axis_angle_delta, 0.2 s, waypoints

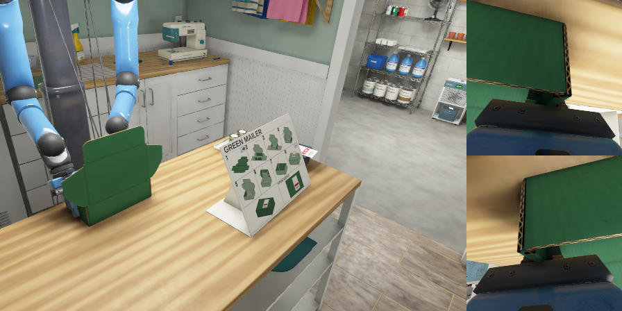R 492 -245 26, 53 2 -85, -2 100 1, 13. L 486 -20 26, 53 2 -85, -3 100 0, 14. Base. Camera 1361 -559 711, -56 67 -48, 74 67 8

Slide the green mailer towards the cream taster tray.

right position: 0.3 0.7 0.1; rotation: 0.23 -0.91 0.35 1.0; gripper: 0.5
left position: 0.3 0.6 0.1; rotation: 0.00 -1.00 -0.05 1.1; gripper: 0.6
base: 0.0 0.0 0.0
